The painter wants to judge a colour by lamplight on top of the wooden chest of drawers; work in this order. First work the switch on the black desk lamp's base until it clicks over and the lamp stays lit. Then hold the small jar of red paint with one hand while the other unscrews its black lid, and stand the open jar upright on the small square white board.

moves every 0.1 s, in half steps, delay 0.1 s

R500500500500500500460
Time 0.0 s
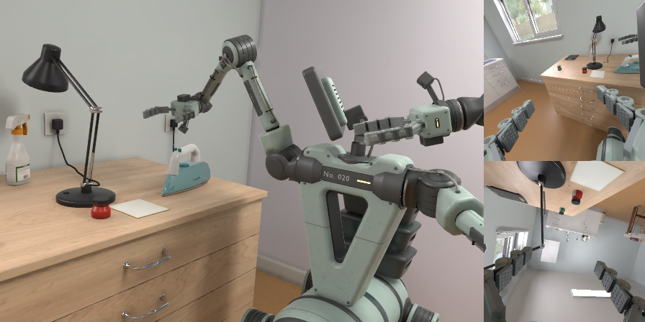C511 R435534580456517412589499455116e494480567 L558521457405529509508498600116e635575409

R497500495501502496460
R492502484503506489460
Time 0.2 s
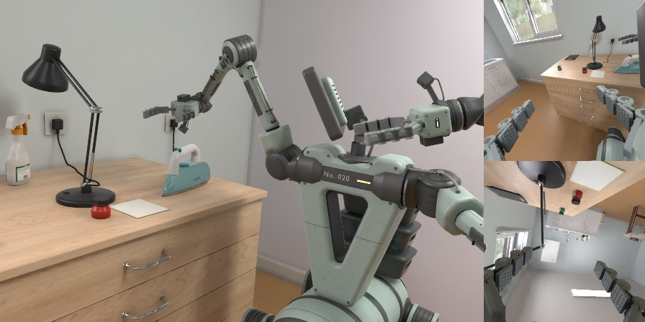C511 R435534580456517412589499455116e494480567 L558521457405529509508498600116e635575409

R483504465509512477500
R475504449512518466460
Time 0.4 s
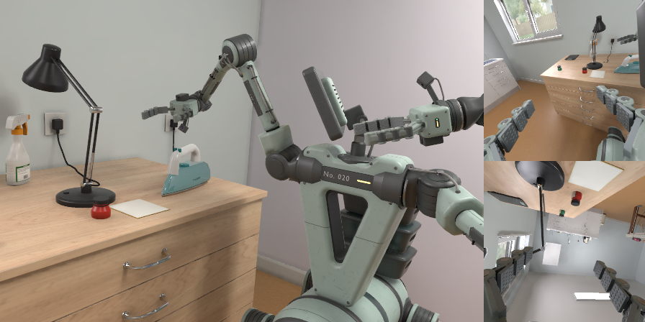C511 R434534577454522414588495452111e494480564 L558521457405529509508498600116e635575409

R470504438516522457460
R466508432517526452460
